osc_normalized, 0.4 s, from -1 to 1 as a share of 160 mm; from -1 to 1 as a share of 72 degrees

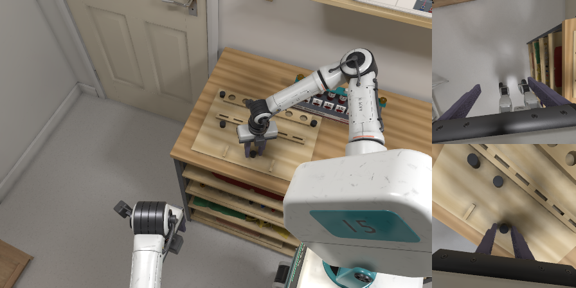R 362 -413 29, 0 0 -100, -86 -51 0, 38. L 432 86 306, 0 0 -100, 0 -100 0, 128. Base. Camera 247 234 1172, 19 -47 -86, -93 -38 0

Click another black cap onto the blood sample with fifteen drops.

[0.001, 0.001, -0.039, 0.000, 0.000, 0.000, 0.99, 0.000, 0.000, 0.000, 0.000, 0.000, 0.000, -1.00, 0.000, 0.000, 0.000]
